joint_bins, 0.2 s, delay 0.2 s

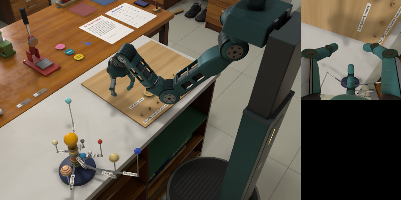R joints -37 35 109 -32 -113 -150, 473 229 153, 0 1 -100, -97 24 0, 67, tips 0 -43 153, 36 21 152, -36 21 152. Torso joints 595. Base. Camera -352 1035 1167, 45 -57 -69, -77 -64 2

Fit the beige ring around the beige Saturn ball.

144 111 141 127 131 129 118 128 128 128 128 128 128 128 128 128 128 128 128 128
